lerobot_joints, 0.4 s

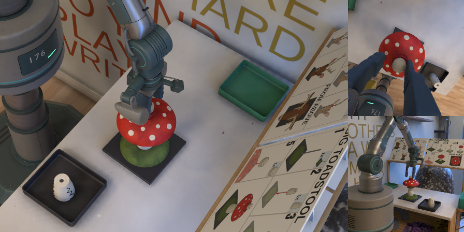R joints 1 33 107 0 40 167, 559 -5 211, 0 0 -100, 22 -98 0, 50. Torso joints 318. Camera 997 -574 1317, -29 46 -84, 77 63 8
{"j1.pos": 0.6, "j2.pos": 33.0, "j3.pos": 107.2, "j4.pos": 0.4, "j5.pos": 39.5, "j6.pos": 166.5, "grip.pos": 56, "t1.pos": 318.4}

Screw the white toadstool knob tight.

{"j1.pos": 0.8, "j2.pos": 31.9, "j3.pos": 106.6, "j4.pos": 0.3, "j5.pos": 41.5, "j6.pos": 166.9, "grip.pos": 56, "t1.pos": 318.5}
